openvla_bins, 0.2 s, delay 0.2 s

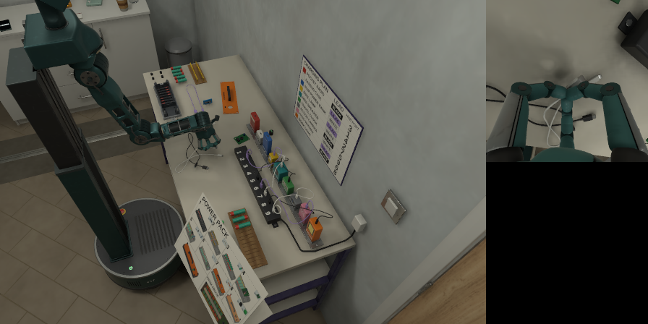R -160 -73 1709, 16 65 74, 34 67 -66, 0, tips 0 -9 136, 6 3 133, -8 5 136. Base. Camera 1298, 1 -64 -77

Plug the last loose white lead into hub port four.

129 126 125 128 128 128 0 128 128 128 128 128 128 128 128 128 128 128 128
